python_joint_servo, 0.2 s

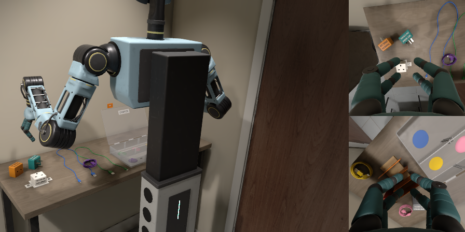R joints -15 32 0 116 31 -97 -44, 336 -326 857, 0 0 -100, 55 84 0, 13, tips 19 -15 131, 19 15 131, -19 15 131, -19 -15 131. L joints -2 24 8 117 26 -115 94, 375 344 934, 0 0 -100, 0 -100 0, 26, tips 19 21 131, 19 -21 131, -19 -21 131, -19 21 131. Torso joints 810. Base. Camera -855 647 1465, 72 -61 -33, -62 -78 8
right.servo_j([-0.270, 0.558, 0.004, 2.018, 0.544, -1.687, -0.763])
right.gripper.move(0.013)
right.move_thumb(0.019, -0.015, 0.131)
right.move_index(0.019, 0.015, 0.131)
right.move_middle(-0.019, 0.015, 0.131)
right.move_ring(-0.019, -0.015, 0.131)
left.servo_j([-0.039, 0.413, 0.147, 2.033, 0.461, -2.012, 1.636])
left.gripper.move(0.026)
left.move_thumb(0.019, 0.021, 0.131)
left.move_index(0.019, -0.021, 0.131)
left.move_middle(-0.019, -0.021, 0.131)
left.move_ring(-0.019, 0.021, 0.131)
torso.move(0.810)
base.move(0.000, 0.000, 0.000)

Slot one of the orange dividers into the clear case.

right.servo_j([-0.325, 0.480, 0.083, 2.025, 0.488, -1.688, -0.610])
left.move_thumb(0.019, 0.022, 0.131)
